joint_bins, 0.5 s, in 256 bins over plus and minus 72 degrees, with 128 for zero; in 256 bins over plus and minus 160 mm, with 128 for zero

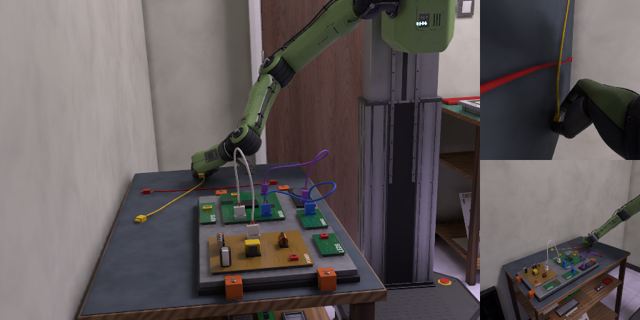R joints -21 52 66 -80 57, 114 -696 794, -77 -24 -59, 29 -96 0, 6, tips 16 30 124, 16 58 126, 6 44 65, -10 42 57. Torso joints 752. Base. Camera 1671 -613 1271, -96 3 -27, 4 100 -5

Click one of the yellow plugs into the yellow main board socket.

128 128 128 128 128 0 128 128 128 128 128 128 128 129 127 128 129 127 139 128 128 128
